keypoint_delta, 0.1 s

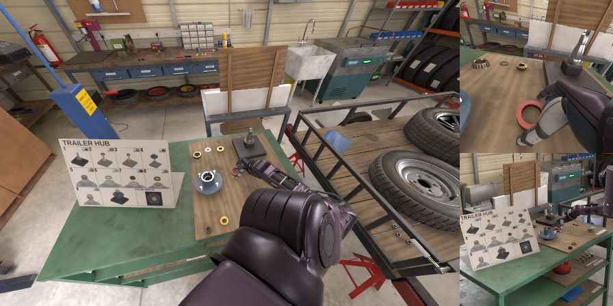R 35 630 469, -51 86 4, 8 0 100, 50, tips 13 -3 105, 13 82 105, 5 37 62, -8 34 55, -18 33 50. Base. Head -57 47. Camera 1514, 0 73 68, 100 0 0

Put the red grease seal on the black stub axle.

R499501500500499505500499496t499500500i500499500m500500500l500500500
